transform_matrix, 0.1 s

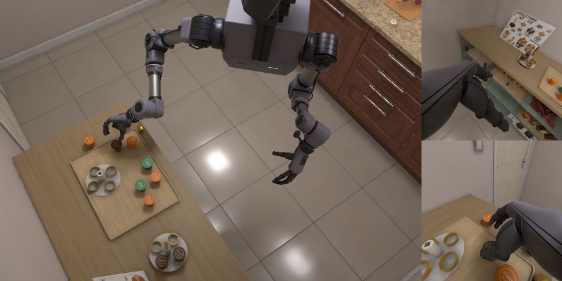R 299 -583 119, 53 -22 -82, -38 -93 0, 57, tips 15 11 124, 24 82 125, 5 83 125, -11 40 66, -27 38 60. L 355 141 207, -2 -72 -69, -95 -20 23, 96, tips 15 12 123, 26 -105 124, 5 -106 125, -16 -106 122, -40 -102 103. Base. Camera 1082 -19 1614, -49 -8 -87, -19 98 2
right matrix: 0.758 -0.376 0.533 0.299 -0.306 -0.927 -0.218 -0.583 0.576 0.002 -0.817 0.119; gripper: 0.057; thumb: 0.015 0.011 0.124; index: 0.024 0.082 0.125; middle: 0.005 0.083 0.125; ring: -0.011 0.040 0.066; little: -0.027 0.038 0.060
left matrix: 0.306 -0.952 -0.022 0.355 -0.665 -0.197 -0.720 0.141 0.681 0.235 -0.693 0.207; gripper: 0.096; thumb: 0.015 0.012 0.123; index: 0.026 -0.105 0.124; middle: 0.005 -0.106 0.125; ring: -0.016 -0.106 0.122; little: -0.040 -0.102 0.103
base: 0.000 0.000 0.000

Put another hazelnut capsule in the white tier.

right matrix: 0.758 -0.378 0.532 0.301 -0.308 -0.926 -0.219 -0.582 0.575 0.003 -0.818 0.119; middle: 0.005 0.082 0.125; little: -0.027 0.038 0.059
left matrix: 0.304 -0.952 -0.020 0.357 -0.665 -0.197 -0.721 0.143 0.682 0.233 -0.693 0.208
base: 0.002 0.001 0.003
